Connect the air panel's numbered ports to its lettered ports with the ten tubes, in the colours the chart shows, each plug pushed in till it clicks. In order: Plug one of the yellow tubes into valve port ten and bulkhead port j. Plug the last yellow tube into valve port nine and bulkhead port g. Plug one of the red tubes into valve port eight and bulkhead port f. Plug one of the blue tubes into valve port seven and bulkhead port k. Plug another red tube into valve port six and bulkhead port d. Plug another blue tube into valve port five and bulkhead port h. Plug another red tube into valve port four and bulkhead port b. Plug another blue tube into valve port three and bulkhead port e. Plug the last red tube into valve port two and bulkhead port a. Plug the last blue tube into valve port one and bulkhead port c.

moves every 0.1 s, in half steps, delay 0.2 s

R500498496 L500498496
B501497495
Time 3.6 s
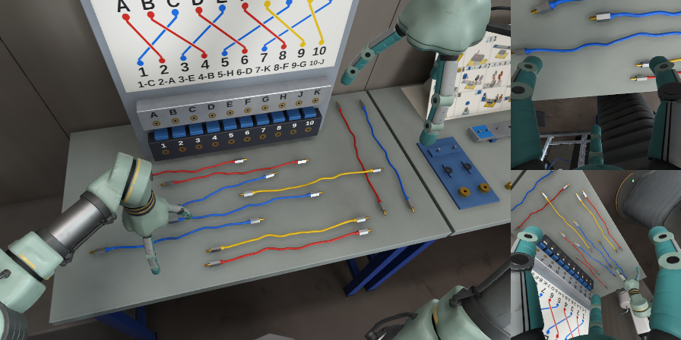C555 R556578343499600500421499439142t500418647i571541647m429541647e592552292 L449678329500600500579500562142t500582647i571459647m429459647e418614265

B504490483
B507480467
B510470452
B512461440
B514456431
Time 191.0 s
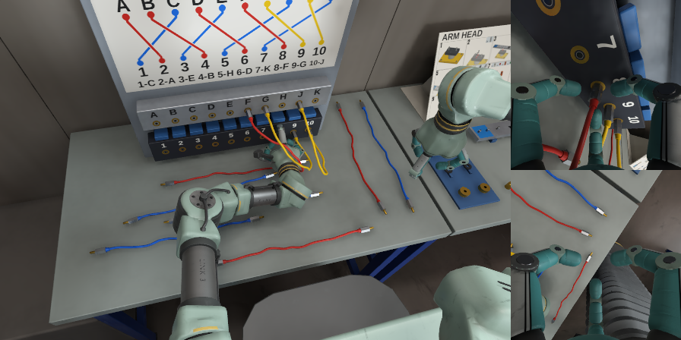C555 R604652365514599503523500403042t500471633i525514633m475514633e658602331 L525695420490522597485403521042t500529632i525485633m475485632e475653330

hold
hold
R496498496
hold
R496498496
hold
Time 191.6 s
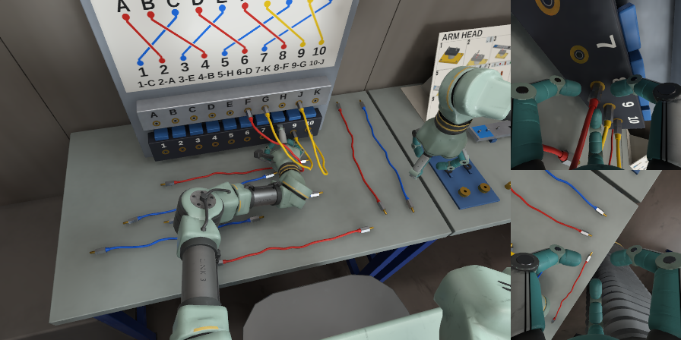C555 R604652365514599503523500403042t500471633i525514633m475514633e658602331 L525695420490522597485403521042t500529632i525485633m475485633e475654330

Lm499501500
hold
L498496500t500496501i496502500m504503500
L496496504t500495501i496503500
L495496509i496503500m505503500
Lt500496500i495503500m505503500
Lt500497500
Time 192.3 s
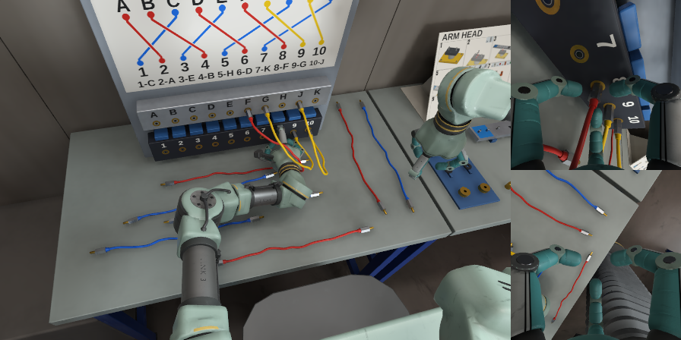C555 R604652365514599503523500403042t500471633i525514633m475514633e658602331 L525695420490522597485403521037t500526633i523487633m477487633e475654330

Lt500500499i499500499m501501499
Lt500499498i496502498m505503497
Lt500499500i499500500m501501500
Lt500498499i497502499m504502498
Lt500494501i495503501m505503501
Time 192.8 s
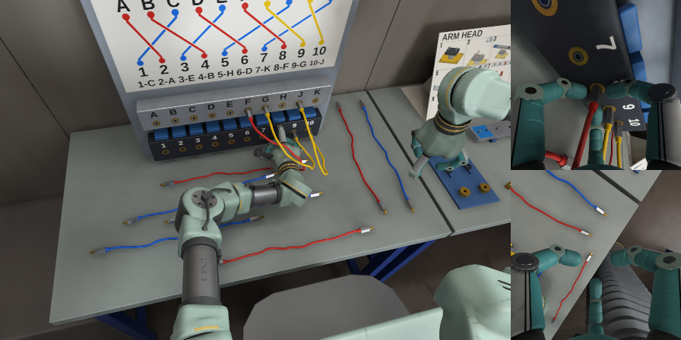C555 R604652365514599503523500403042t500471633i525514633m475514633e658602331 L525695421490522597485403520027t500523632i518490632m482489632e476653330

Lt500489500i492505500m509505500
Lt500497499i496502498m504503498
Lt500492495i489507492m511507492
Lt500487491i482511485m517510486
Lt500486492i482511486m517510487
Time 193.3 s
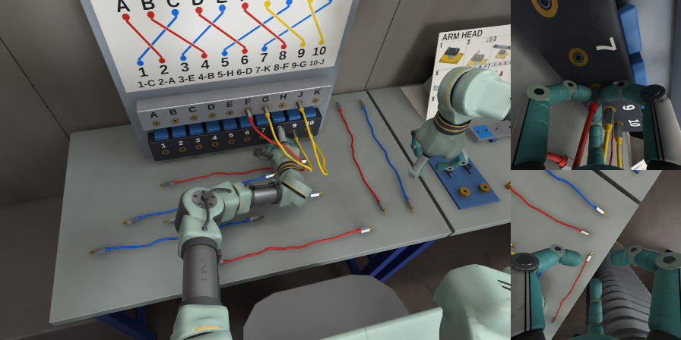C555 R604652365514599503523500403042t500471633i525514633m475514633e658602331 L524695421489522597485403520013t500515632i513492632m489493631e476653330

L501496492m515509488
L503498488m515509488
L504498482t500486491i482511485
L506498475i482511486
L509498467t500486491i482510486m515509488
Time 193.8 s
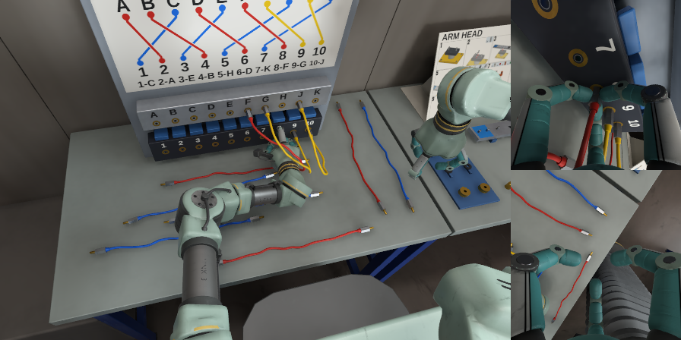C555 R604652365514599503523500403042t500471633i525514633m475514633e658602331 L524695421489521597485403520009t500514632i511493632m491495631e476654330

L510498461i483509487m514508489
L514498452t500487491i484509487m514507489
L514498452t500488493i486508489m512507490
L507498469t500490494i487507491m511506492
Lt500493496i491505494m507504495
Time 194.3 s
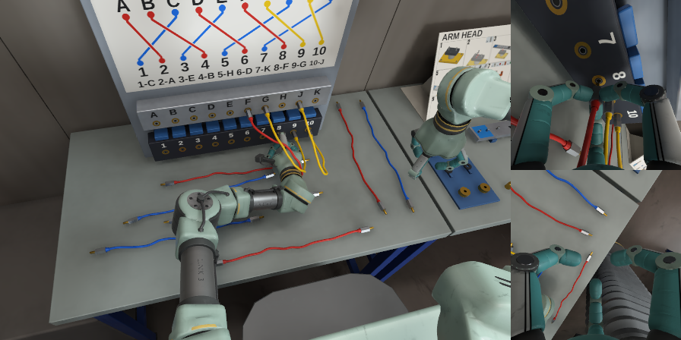C555 R604652365514599504523500403042t500471633i525514633m475514633e658602331 L526695415489522597485403520008t500513633i511494633m491495632e474655329

Lt500494496
Li492505495m506503496
Lt500494497
hold
Lt500495497
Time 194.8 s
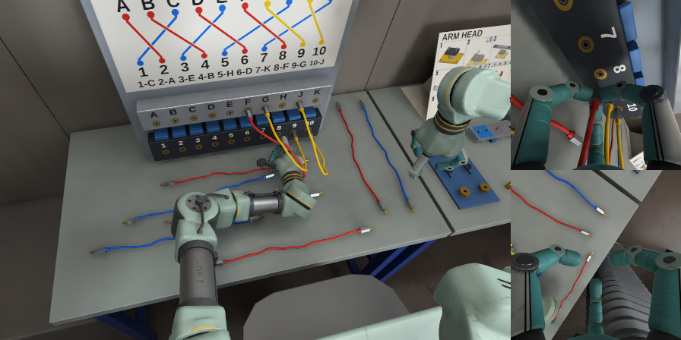C555 R604652365514599503523500403042t500471633i525514633m475514633e658602331 L527695413489522597485403520009t500513633i511493634m490494633e473656328

L496494496i493504495
Lm506503496
hold
hold
hold
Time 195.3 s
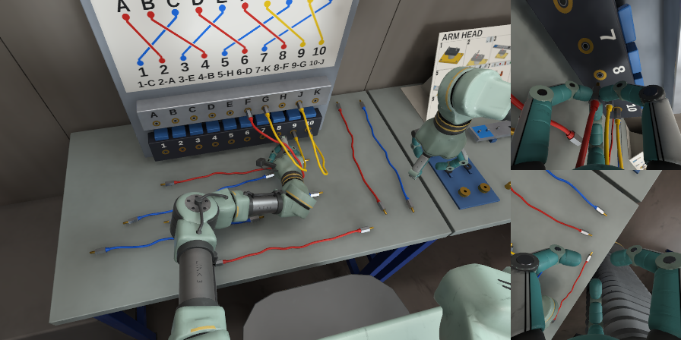C555 R604652365514599503523500403042t500471633i525514633m475514633e658602331 L526695413489522597485403520009t500513633i511493634m490494633e473656328

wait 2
L499496486
L497492472e492500499
L497488448498500498500e480502496
L497480428494500499500
L497470408485500495500
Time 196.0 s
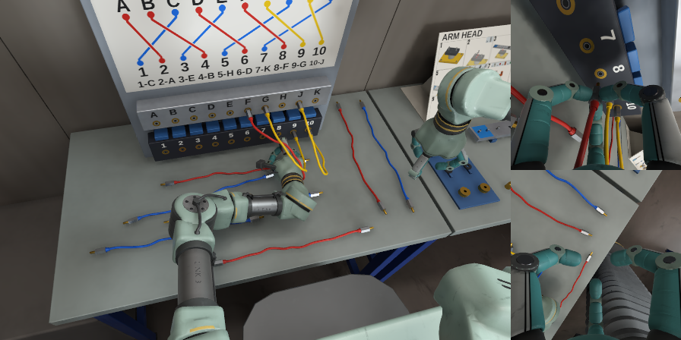C555 R604652365514599503523500403042t500471633i525514633m475514633e658602331 L526694410489522597485403520009t500513633i511493634m490494633e472657328

L494458396475500494500t500494496i492505494
L493448388467498493500i491506494m507504495e461498488
L493440382463500491500i491506493m508505494e469492491
L493440380459500492500t500493496e477490494
L488442379459502494500e482484498
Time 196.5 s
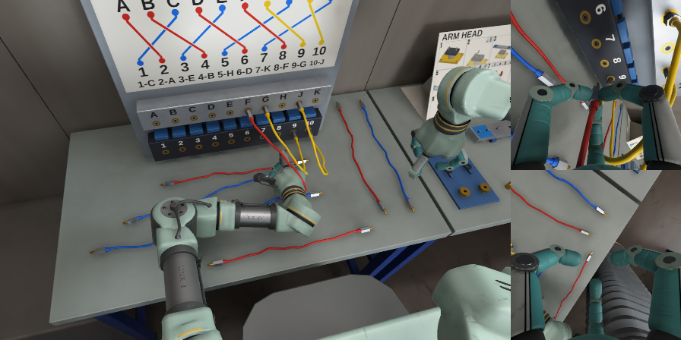C555 R603652365514599503523500403042t500471633i525514633m475514633e658602331 L525686387491541591480410539009t500513633i511493634m490494633e461657325

L475456386456504500500
L450476402452508507500
L424500419447514513500
L403518429443520515500
L391528432441526516500e394486440
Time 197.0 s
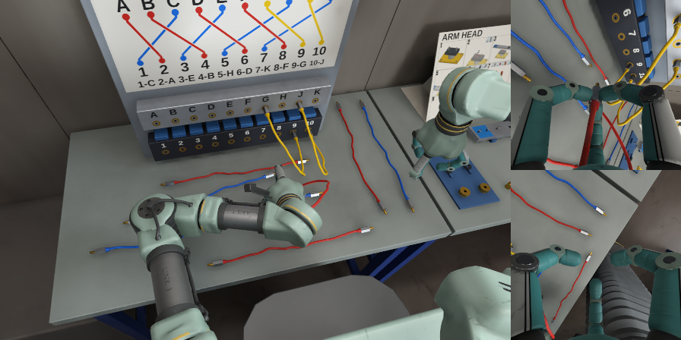C555 R604652365514599504523500403042t500471633i525514633m475514633e658602331 L520679365494566575481426565009t500513633i511493633m490494632e455652324

L389532434439528514500e397498432
L389534434439532512500e409506426
L392534438441532510500e417508426
L392534438442534506500
L394534442446532503500
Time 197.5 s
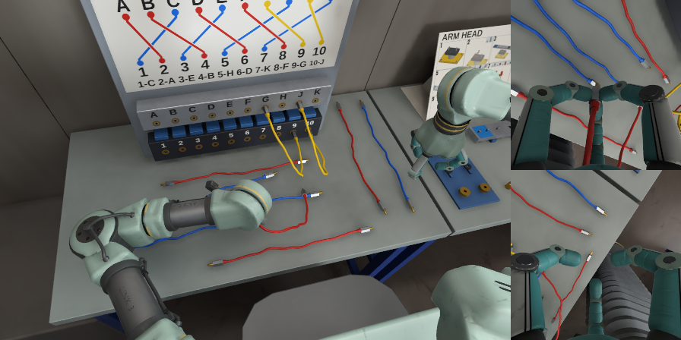C555 R603652365514599503523500403042t500471633i525514633m475514633e658602331 L496687349498592539505461592009t500513633i511493633m490494632e433647312

L401536447452528503500
L411536456462522502500
L427538467476514500500t500495497i493504496m506503497
L437538476488508501500
L448538483
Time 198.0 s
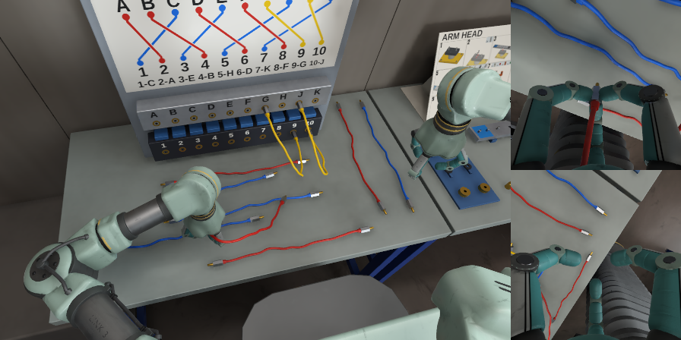C555 R603652365514599503523500403042t500471633i525514633m475514633e658602331 L475696337500600503526497597009t500513633i511493633m490494632e419648296

L454534486
L465526489
L473518493
L485508495
hold
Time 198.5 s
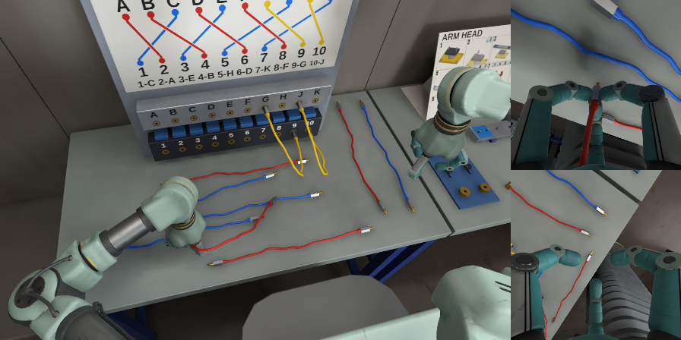C555 R603652365514599503523500403042t500471633i525514633m475514633e658602331 L464704334500600500528500596009t500513633i511493634m490494633e414654285

hold
L500498498t500496497
Lm505503496
hold
Li494504495
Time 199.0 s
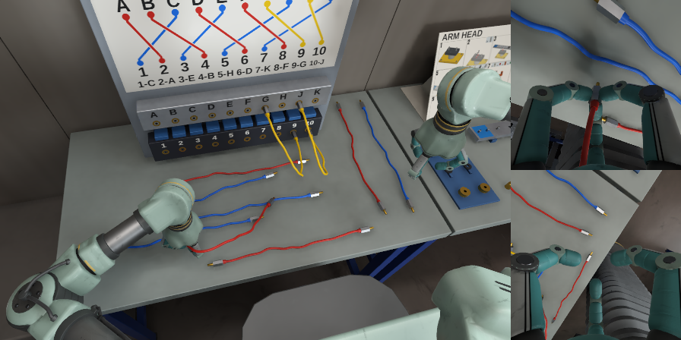C555 R603652365514599503523500403042t500471633i525514633m475514633e658602331 L463705333500600500528500596010t500513633i511493634m490494633e413654284

Lt500502499i500500497m499499498
Lt500511501i509495499m490494500
Lt500515501i513493499m486492500
Lt500514501i514492500m486492500
Li508495500m490495500
